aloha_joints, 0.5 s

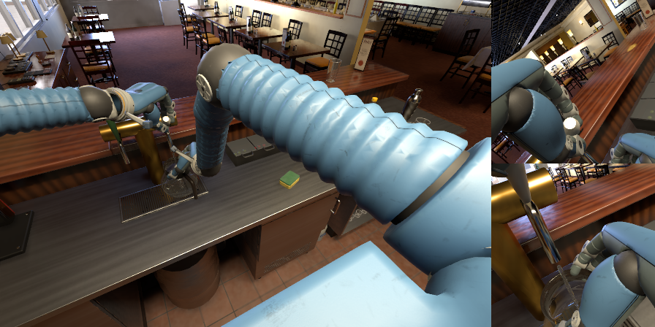R joints 99 -13 -4 75 6 32 65, 924 -115 166, 46 56 -69, 77 -64 0, 96, tips 26 12 198, 37 133 200, 7 135 200, -22 134 194. L joints 98 15 68 77 -136 -21 63, 895 -111 411, 37 -24 -90, -68 59 -43, 18, tips 27 -50 198, 37 -93 200, 7 -94 199, -22 -89 194. Torso joints 577. Camera 104 -38 849, 67 -34 -66, -45 -89 0
[1.717, 0.267, 1.185, 1.336, -2.381, -0.368, 1.100, 0.11, 0.027, -0.050, 0.198, 0.037, -0.093, 0.200, 0.007, -0.094, 0.199, -0.022, -0.089, 0.194, 1.731, -0.221, -0.076, 1.306, 0.103, 0.566, 1.130, 0.63, 0.026, 0.012, 0.198, 0.037, 0.133, 0.200, 0.007, 0.135, 0.200, -0.022, 0.134, 0.194, 0.577]

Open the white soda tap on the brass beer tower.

[1.724, 0.263, 1.173, 1.334, -2.359, -0.361, 1.093, 0.01, 0.026, -0.059, 0.196, 0.037, -0.089, 0.198, 0.007, -0.092, 0.199, -0.022, -0.089, 0.194, 1.733, -0.220, -0.074, 1.309, 0.099, 0.567, 1.132, 0.53, 0.027, 0.022, 0.198, 0.037, 0.127, 0.200, 0.006, 0.132, 0.199, -0.022, 0.133, 0.194, 0.578]
